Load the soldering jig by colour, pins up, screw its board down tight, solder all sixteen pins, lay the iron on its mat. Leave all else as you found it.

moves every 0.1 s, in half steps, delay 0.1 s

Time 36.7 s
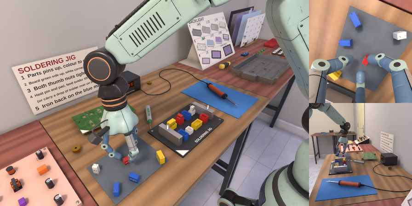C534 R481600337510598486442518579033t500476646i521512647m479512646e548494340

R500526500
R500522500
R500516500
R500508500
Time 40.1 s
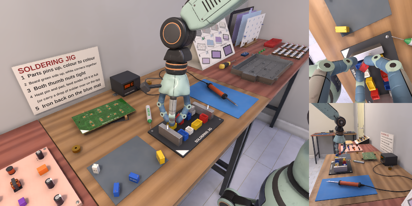C534 R516590362496598483520517596019t500485645i515507646m483509646e580479341

R563500544500536500500
R565500545502534500500
R567500547502534498500
R565502545500534498500
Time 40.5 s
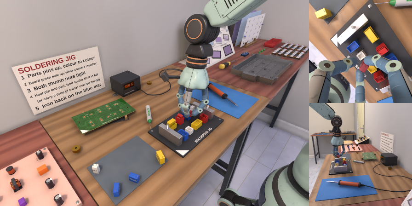C534 R530590372491598485545518587019t500485645i515507646m483509646e588476338

R563506545502536498500
R553512537502534498500
R540518527502530500500
R523524516500518500500
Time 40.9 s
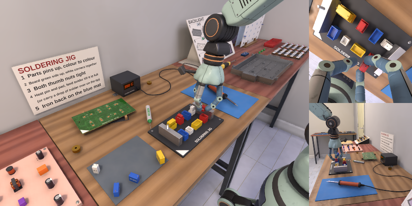C534 R541591380489598487564518575018t500485645i515507646m483509646e591476335

R510524508
R502516502
R500506500502500498500
hold
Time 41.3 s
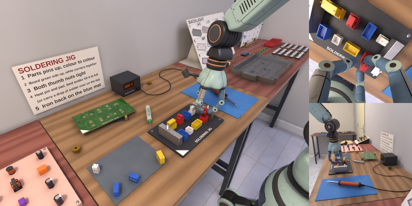C534 R545596382488598488570518569018t500485645i515507646m483509646e589476337

hold
R498508502498502498500
R498516502497504494500
R498518502
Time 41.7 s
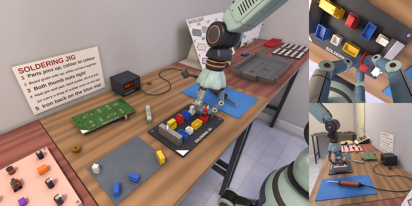C534 R544597383489599487571517568018t500485645i515507646m483509646e589476338

R500516500
R500512500
R500512500
hold
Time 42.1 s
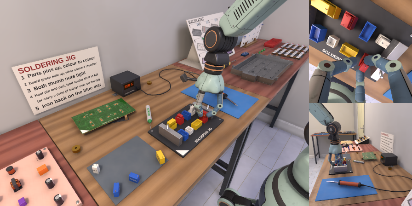C534 R544600383490599487572516568018t500485645i515507646m483509646e586477341

hold
hold
Rt500499500m502500499
Rt500496500i501502500m500501499
Rt500493501i505504501m497503500
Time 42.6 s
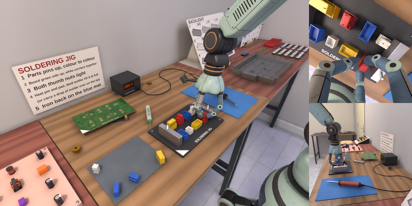C534 R544601383490599487572516568018t500484645i515507646m483509646e586477341

Rt500492501i506505501m496503501
Rt500495501
hold
hold
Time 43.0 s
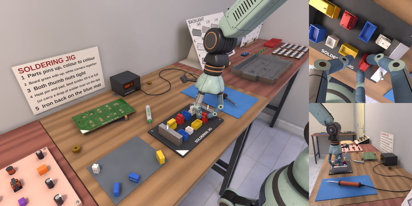C534 R544600383490599487572516568031t500476646i520512647m480512647e586477341

hold
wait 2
R500492500
R500480500
R492466491498498500500
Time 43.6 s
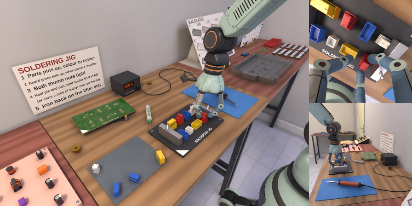C534 R544600383490599487572516568033t500476647i521512647m479512647e586477341

R476454478495492505500
R456456459493488507500
R439472442493488507500
R429488434493488507500
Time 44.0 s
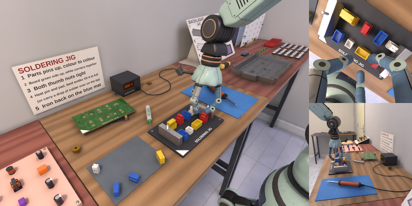C534 R538591376488598483567521571033t500476647i521512647m479512647e590476336

R426498430491486508500
R424502428490486510500
R424502428490486510500
R426500428492486510500
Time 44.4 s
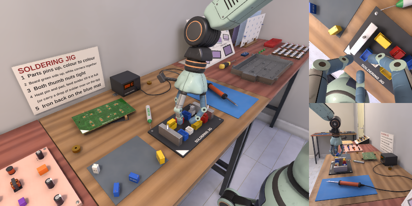C534 R521590361485596476558528576033t500476647i521512647m479512647e588476338

R426500430491486508500
R424502428489486508500
R422502429489486508500
R424502430489488508500
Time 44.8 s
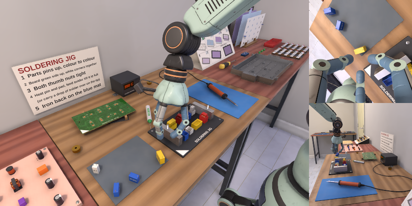C534 R505590345483593469548536580033t500476647i521512647m479512647e582478340

R424504430489488508500
R429508434489488508500
R439516442489488508500
R456520459493490505500
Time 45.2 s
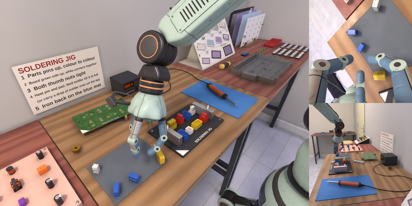C534 R492590332482591462540542581033t500476647i521512647m479512647e571482342

R476522478494494503500
R490518492
hold
hold
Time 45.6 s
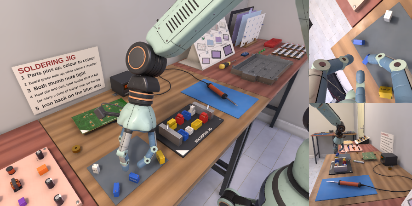C534 R485594326482588457534547581033t500476647i521512647m479512647e563485342

R500502502
hold
R500506498t500496500i503502500m497502500
R501512492
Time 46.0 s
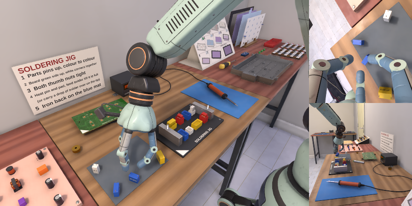C534 R485595326482588457535547581033t500476647i521512647m479512647e563485342

R501520486
R501526484
R500528488
R501528494
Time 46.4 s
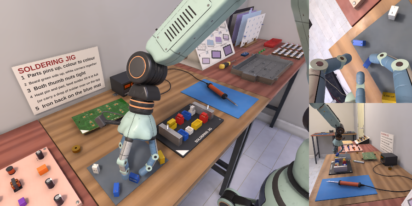C534 R485599323482588457534547581040t500472647i524514647m476514647e561486342

R502526498
R500522500
R500516500
hold
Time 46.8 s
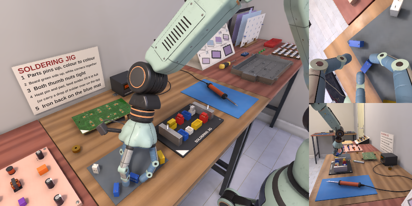C534 R485605323482588457535547581040t500472647i524514647m476514647e558488342

R500502500
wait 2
Rt500505500i495497500m505497500
hold
Rt500505500
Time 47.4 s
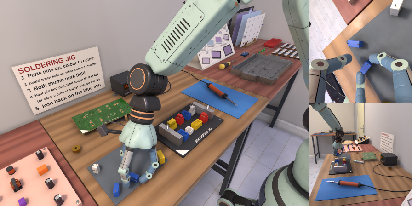C534 R486605323482588457535547581035t500475647i522513647m478513647e557488343

Rt500503499i496498498m504497498
Rt500502499i496498498m504498498
Rt500501500i498499500m502500500
hold
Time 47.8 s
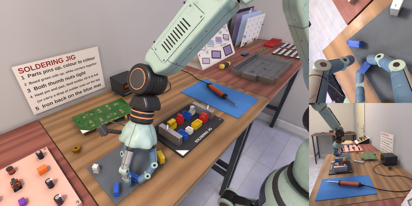C534 R486605323482588457535547581028t500479646i520511646m481510646e557488343

hold
Rm502500499
Ri497500499
R500492500m503500499
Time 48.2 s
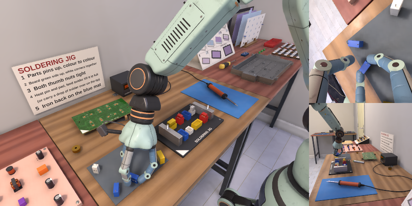C534 R486605323482588457535547581029t500479646i520511647m480511647e557488343

R500478500
R502464502500502502500i497499499
R508452509500504502500
R519446527500506500500
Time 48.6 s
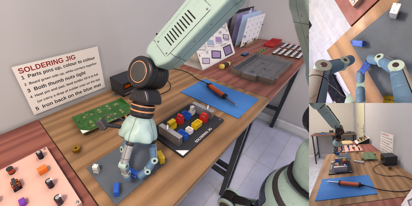C534 R486600323481588457535547581028t500479646i520511647m480511647e560487342

R534444551500512498500i496499499m504499499
R547456571500516500500
R556478583500514500500
R561494589500514498500
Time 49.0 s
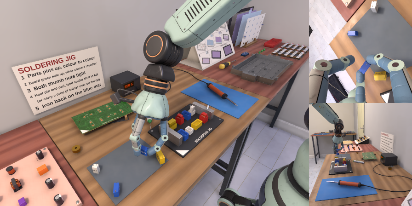C534 R494589335477588459542547577028t500479646i519511647m481511647e572481342

R561500589500514498500m504499498
R561502589502514500500
R559502589502514500500
R561502591502514498500i495500498
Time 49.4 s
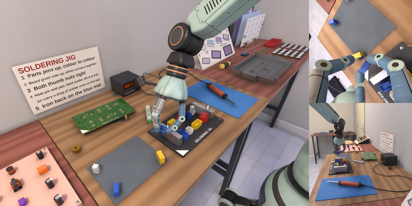C534 R507589354472588461550548572028t500479646i519511647m481511646e580479343

R561502593502514498500m504499499
R561502593500512498500m505499499
R561502591500512498500
R556510583502512498500
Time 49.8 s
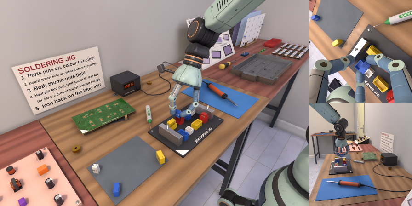C534 R520589374469588464557548567028t500479646i519511647m481511647e582479345

R550518572502512498500
R536524552502510500500
R517528527i495499498
R504522509
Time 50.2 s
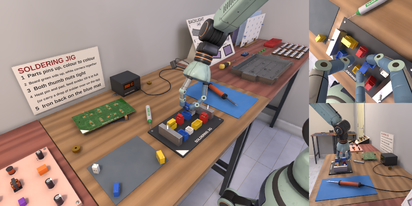C534 R529593387466588467563547562028t500479646i519511647m481510647e581480350

R500512502m506500498
hold
hold
hold
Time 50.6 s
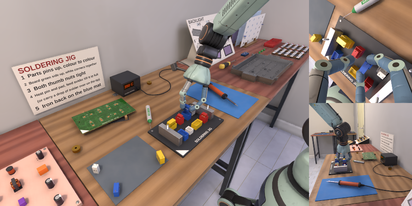C534 R529595388466588467563547562028t500479646i519511646m481511647e580481352

R500508500498500498500i494499499
R500518500497500496500
R500520500
R500516500i494499498
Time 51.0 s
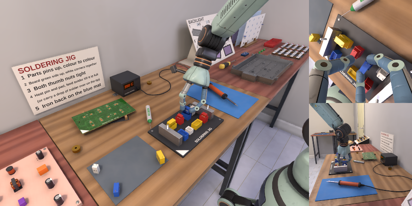C534 R529597388468588466563547562028t500479646i519511647m481511647e579482354

R500512500
R500512500
hold
Ri494500498m506499498
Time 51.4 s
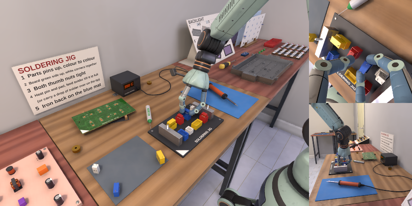C534 R529600388468588466563547562027t500479646i519510647m481511647e578483356

Ri494500498
hold
Rt500494500i499504498m501503498
Rt500493500i501505498m499504498
Ri501505499m498504499
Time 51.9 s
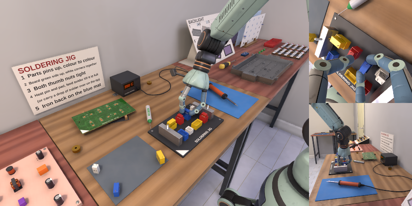C534 R529600388468588466563547562028t500478647i519510646m481511646e578483356

Ri502504500m498503499
Ri503503501m498502500
Ri503504501m497500501
Ri504504501
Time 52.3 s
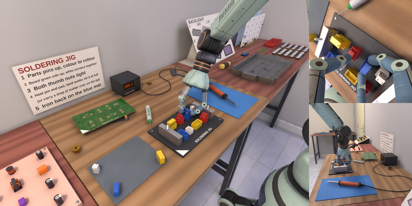C534 R529600388468588466563547562037t500472646i521513645m478515645e578483356

Ri504503502
R500498500i503500501
R500486500i501498501
R500472498500498500500
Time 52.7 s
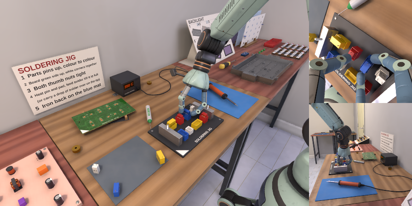C534 R529600388468588466563547562041t500472646i524516646m476515646e578483356

R492466491502486498500
R485466484504474497500
R482474479505468495500
R482480477505464495500
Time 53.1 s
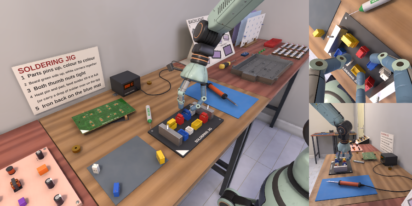C534 R527593385474590464556544570041t500472646i525515647m476515646e580482352

R479486471506464497500
R474490466506464497500
R471494461506464497500
R467498455506466499500
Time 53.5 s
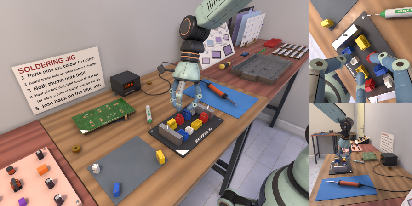C534 R524590380485592463538540583041t500472646i525515647m476515646e578481350

R468500457506466499500
R471498461506464499500
R471498461506464499500
R471500461506464501500
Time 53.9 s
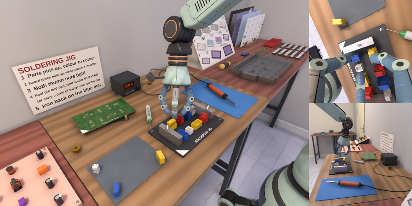C534 R516590370498594466512534593041t500472646i525515647m476515646e575482348

R471500463506464501500
R473500462506466501500
R472500460506464501500
R472500460507464503500
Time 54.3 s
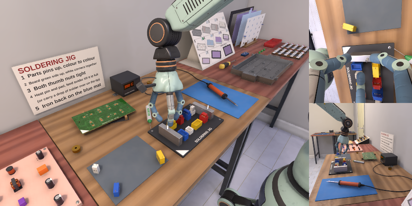C534 R511590363505595470490530595041t500472646i525515647m476515646e572483347

R472500460507464503500
R472500460505464503500
R472500460505464503500
R472500460507464503500
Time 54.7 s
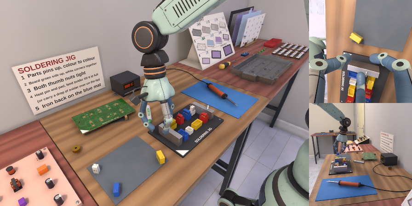C534 R505590353511597478460525588041t500472646i525515647m476515646e568483345

R472500460507464505500
R472500460505464505500
R473500462503464506500
R473500462503466506500
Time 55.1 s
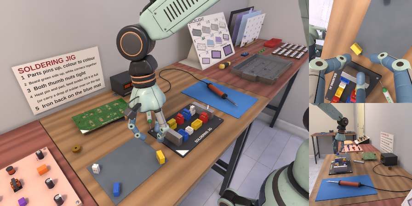C534 R499590345513598486437519575041t500472646i525515647m476515646e565484342

R473500462505466505500
R472500460505464505500
R474500460503464506500
R474500460503464508500
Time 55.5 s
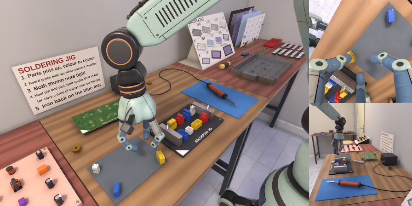C534 R493590337512599493418514556041t500472646i525515647m476515646e561486339

R472500458503464508500
R470500457501464508500
R470502457501466506500
R470504459501466506500
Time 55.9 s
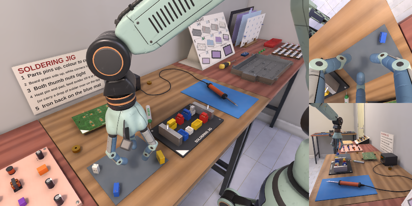C534 R487590328508600498406509532041t500472646i525515647m476515646e558487336

R473506462501466508500
R478508467499464508500
R482514471499464508500
R484518477499466508500
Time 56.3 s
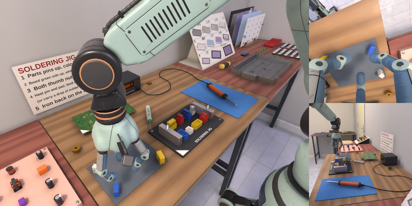C534 R481591320504600500400504506041t500472646i525515647m476515646e554488332

R489520484499476504500
R494520491500488502500
R497514496500496502500
hold
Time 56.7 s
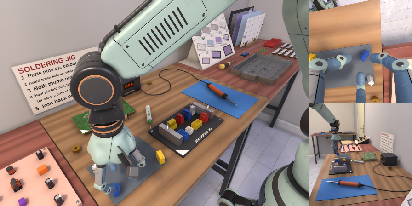C534 R479596317501600501400501491041t500472646i525515647m476515646e552490331

hold
R500500502500500500500
hold
R500510500
R502520500
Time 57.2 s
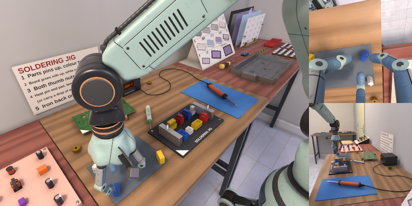C534 R479596317500600500400500491041t500472646i525515647m476515646e552490331

R500528500
R500530500
R500528500
R500524500
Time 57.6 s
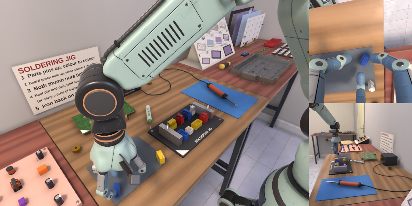C534 R479601317500600500400500491041t500472646i525515647m476515646e550491331

R502520500
R500516500
R500510500
hold
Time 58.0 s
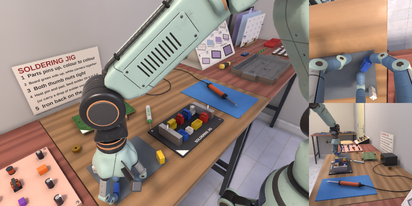C534 R479606317500600500400500491041t500472646i525515647m476515646e548493330

hold
hold
Rt500505500i496497500m503498500
hold
Rt500505500i496497500m503498500
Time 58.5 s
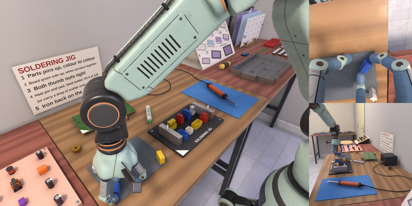C534 R479606317500600500400500491039t500473646i524514647m476514646e547493330

Rt500503500i496498500m503498500
Ri497498499m501499500
Rt500502499i496498498m503498499
Rt500503499m503498499
